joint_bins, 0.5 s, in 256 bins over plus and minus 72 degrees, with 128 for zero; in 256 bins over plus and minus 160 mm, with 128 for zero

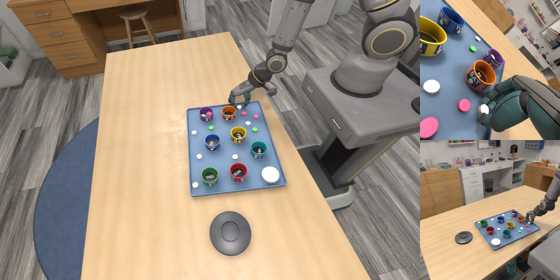R joints 37 34 12 138 -1 -26 -11, 388 -114 17, 0 0 -100, 96 -29 0, 14, tips 12 26 104, 20 52 105, 5 53 105. Torso joints 551. Base. Camera 597 437 606, -8 -58 -81, -97 23 -6

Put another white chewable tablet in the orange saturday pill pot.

115 116 128 123 141 144 125 35 128 128 128 128 128 128 128 128 128 128 128 128 128
